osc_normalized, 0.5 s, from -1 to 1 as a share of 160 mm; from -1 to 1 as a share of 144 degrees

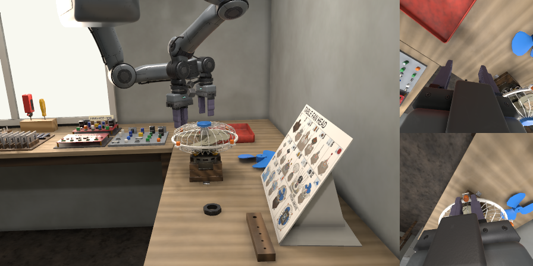R 289 72 178, 0 0 -100, 97 25 0, 23. L 490 211 178, 0 0 -100, 0 -100 0, 64. Base. Camera -263 -1033 473, 48 84 -26, 86 -51 -4

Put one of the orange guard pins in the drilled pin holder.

[-0.003, -0.004, -0.099, -0.001, -0.003, 0.004, 0.51, 0.000, 0.000, 0.000, 0.000, 0.000, 0.000, -0.36, 0.000, 0.000, 0.000]
